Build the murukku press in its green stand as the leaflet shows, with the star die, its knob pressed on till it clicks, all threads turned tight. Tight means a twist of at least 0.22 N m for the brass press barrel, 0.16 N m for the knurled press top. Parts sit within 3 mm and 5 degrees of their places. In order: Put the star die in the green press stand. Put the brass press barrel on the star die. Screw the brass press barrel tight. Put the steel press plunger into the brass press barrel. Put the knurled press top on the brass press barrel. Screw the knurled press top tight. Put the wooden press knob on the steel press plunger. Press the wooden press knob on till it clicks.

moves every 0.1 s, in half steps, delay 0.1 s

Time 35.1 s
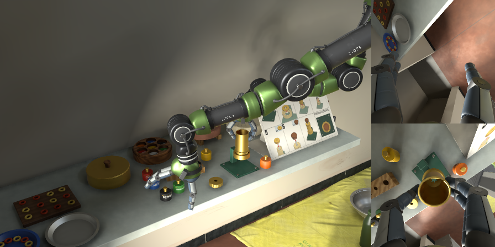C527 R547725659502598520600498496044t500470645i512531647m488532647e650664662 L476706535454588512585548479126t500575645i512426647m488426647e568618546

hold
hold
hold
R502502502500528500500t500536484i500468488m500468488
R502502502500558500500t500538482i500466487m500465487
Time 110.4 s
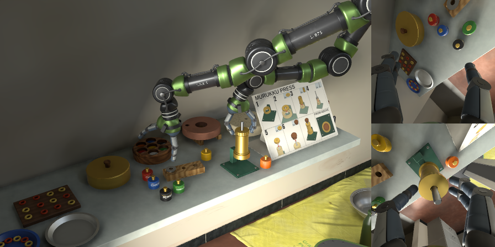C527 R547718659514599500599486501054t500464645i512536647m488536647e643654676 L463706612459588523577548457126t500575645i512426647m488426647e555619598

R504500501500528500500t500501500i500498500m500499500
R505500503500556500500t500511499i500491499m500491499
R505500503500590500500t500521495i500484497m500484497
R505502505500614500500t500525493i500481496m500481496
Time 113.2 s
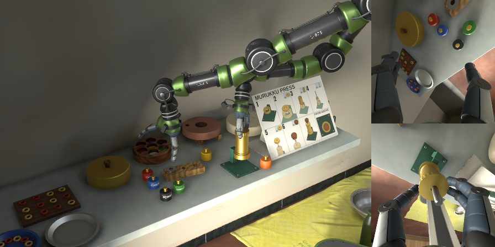C527 R547718659508599512553485584049t500467645i512533647m488533646e639651679 L463706612459588523577548457126t500575645i512426647m488426647e555619598

R501500504500616502500
R502500502500594502500
R502500502500558502500t500522494m500483496
R502500502500528502500
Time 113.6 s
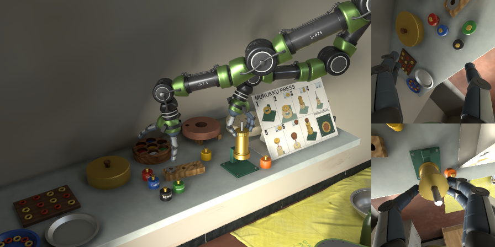C527 R547718659513599505591486539049t500467645i512533647m488533646e642653677 L463706612459588523577548457126t500575645i512426647m488426647e555619598

hold
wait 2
Rt500511498i500491499m500491499
R504500501500496500500t500499500i500499500m500499500
R504500501500472500500t500498500i500501500m500501500
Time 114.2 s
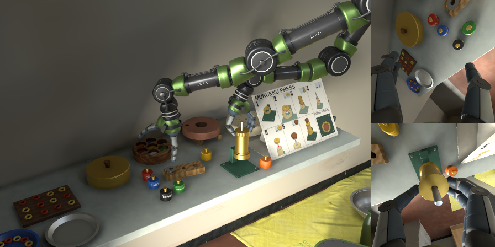C527 R547718659513599505592486535050t500466645i512534647m488533646e642654677 L463706612459588523577548457126t500575645i512426647m488426647e555619598

R506500499500444500500t500498500i500503500m500503500
R506500499500410500500t500497500i500504500m500504500
R506500499500384500500t500493500i500508500m500508500
R506500499498370500500t500491500
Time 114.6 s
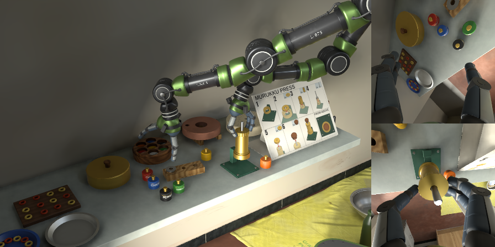C527 R547718659510599510573485567056t500463645i512537647m488536647e640652678 L463706612459588523577548457126t500575645i512426647m488426647e555619598

R506500499498364500500t500494501i500504500
R506500499498364500500
R506500501498364500500
R506500501498364500500t500501500
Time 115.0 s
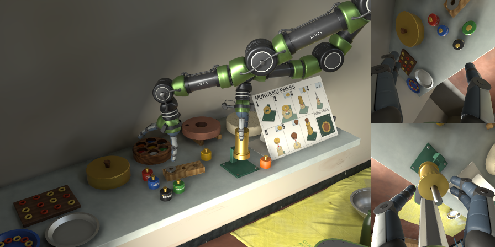C527 R548718659500599515500485599069t500456646i512542647m488542646e633647679 L463706612459588523577548457126t500575645i512426647m488426647e555619598

R506500501500364500500
R509498502500364498500
R509498502500364498500
R507498503500364498500
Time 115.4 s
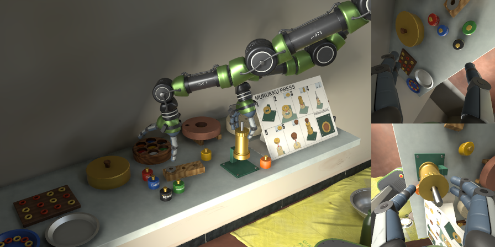C527 R548719659489599510427485566068t500456646i512542647m488542646e625639677 L463706612459588523577548457126t500575645i512426647m488426647e555619598

R507498503500364500500
R507498503500362500500
R507498505500364500500
R507498505500364500500
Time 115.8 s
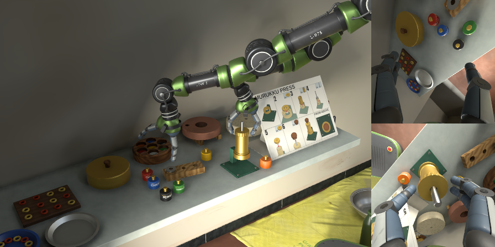C527 R548719659486599498402485490068t500456645i512542647m488542646e621635673 L463706612459588523577548457126t500575645i512426647m488426647e555619598

R507498505502364500500
R505498505502364500500
R505500503502364500500
R502500502500364500500
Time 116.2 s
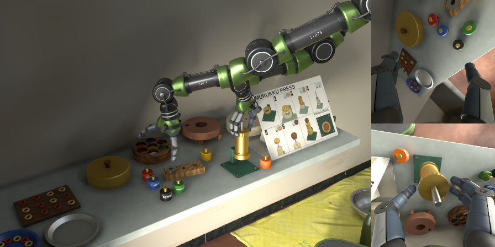C527 R548718660492599488441486420068t500456645i512542647m488542646e626639671 L463706612459588523577548457126t500575645i512426647m488426647e555619598

R502500502500362500500
R502498502500362502500
R502500502500364502500
R502500500500364502500
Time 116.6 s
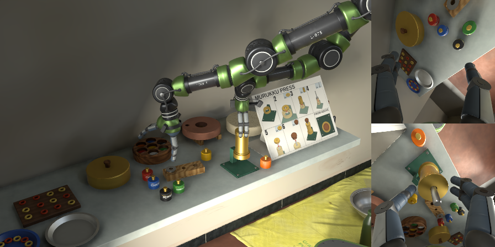C527 R547718660503599485521485403068t500456645i512542647m488542646e635647672 L463706612459588524577548457126t500575645i512426647m488426647e555619598

R502500500500364502500
R502500500500364502500
R502500500500368502500
R502500500500384502500
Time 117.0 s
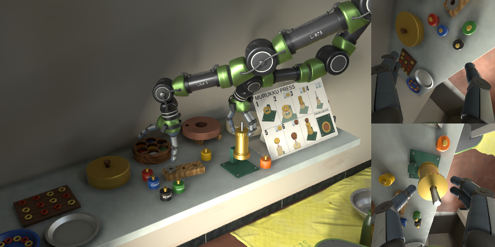C527 R547718659513599492586485451068t500456645i512542647m488542646e641652675 L463706612459588524577548457126t500575645i512426647m488426647e555619598

R500500500500406502500
R502500502500442502500
R502500502500472502500
hold
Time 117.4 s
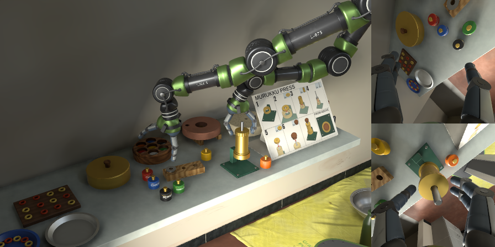C527 R547718659514599500599486500068t500456645i512542647m488542646e643654676 L463706612459588523577548457126t500575645i512426647m488426647e555619598

hold
hold
Rt500504500i500496500m500496500
R504500501t500507500i500494500m500494500
R504500501500502500500i500495500m500495500
